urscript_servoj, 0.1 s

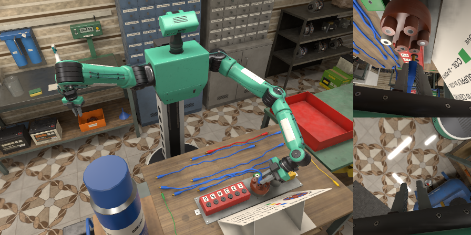R joints 136 45 77 126 75 55 40, -38 -618 239, 1 0 -100, 50 87 0, 17. L joints 74 28 -83 50 125 -79 -93, 727 168 144, -19 -67 -71, 96 -27 0, 15. Torso joints 702. Base. Camera 1209 -430 1128, -72 26 -65, 36 93 -3
servoj([2.3744, 0.7853, 1.3523, 2.2032, 1.3150, 0.9604, 0.6958]) # right
rq_move(215) # right
servoj([1.2886, 0.4974, -1.4573, 0.8700, 2.1841, -1.3732, -1.6295]) # left
rq_move(221) # left
set_torso([0.702])
set_base([0.000, 0.000, 0.0000])

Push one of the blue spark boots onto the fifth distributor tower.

servoj([1.2802, 0.4920, -1.4545, 0.8578, 2.1818, -1.3727, -1.6393]) # left
rq_move(255) # left
set_base([0.000, 0.000, 0.0001])
